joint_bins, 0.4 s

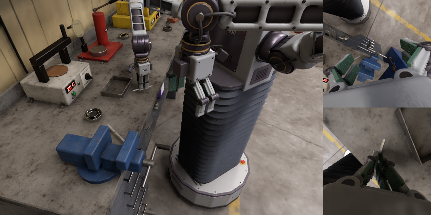R joints 113 61 -122 131 -90 74 -105, 410 -207 56, 0 0 -100, -13 -99 0, 6. L joints -25 133 42 105 129 -87 39, 504 269 330, 0 0 -100, 0 100 0, 112. Torso joints 346. Camera 801 605 685, -40 -64 -66, -85 52 1

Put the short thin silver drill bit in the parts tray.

131 131 132 127 133 133 123 0 128 128 128 128 128 128 128 255 128
